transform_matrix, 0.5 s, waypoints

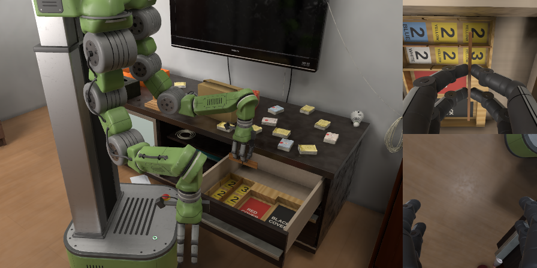R 318 -415 545, 0 0 -100, 0 100 0, 126, tips 18 -74 147, 18 74 147, -18 74 147, -18 -74 147. L 481 89 507, 1 0 -100, 54 84 1, 0, tips 18 6 146, 18 -7 146, -18 -7 146, -18 6 146. Base. Camera 405 -1143 1271, -7 88 -47, 100 8 0
right matrix: -1.000 0.000 -0.002 0.318 0.000 1.000 0.001 -0.415 0.002 0.001 -1.000 0.545; gripper: 0.126; thumb: 0.018 -0.074 0.147; index: 0.018 0.074 0.147; middle: -0.018 0.074 0.147; ring: -0.018 -0.074 0.147
left matrix: -0.841 0.541 0.010 0.481 0.541 0.841 0.002 0.089 -0.007 0.007 -1.000 0.507; gripper: 0.000; thumb: 0.018 0.006 0.146; index: 0.018 -0.007 0.146; middle: -0.018 -0.007 0.146; ring: -0.018 0.006 0.146
base: 0.000 0.000 0.000

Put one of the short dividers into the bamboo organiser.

right matrix: -1.000 0.000 -0.001 0.318 0.000 1.000 0.001 -0.415 0.001 0.001 -1.000 0.545
left matrix: -0.849 0.528 -0.005 0.402 0.528 0.849 -0.003 0.009 0.003 -0.005 -1.000 0.415; thumb: 0.018 -0.016 0.132; index: 0.018 0.025 0.125; middle: -0.018 0.025 0.125; ring: -0.018 -0.025 0.125
